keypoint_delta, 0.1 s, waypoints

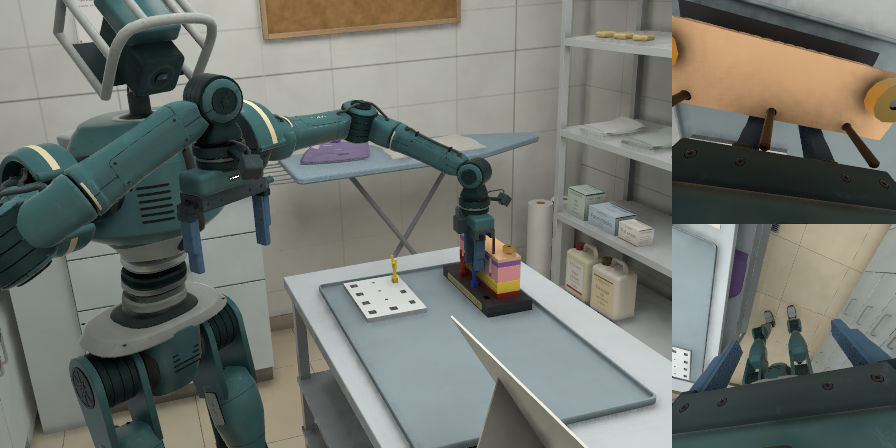R -167 344 898, 0 100 0, -65 0 -76, 110. L 276 629 1475, 0 100 0, 24 0 -97, 38. Base. Camera 1573, -2 33 94, 100 6 0

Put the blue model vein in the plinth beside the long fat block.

R500501500 L500499500501500495499500504 B500500500
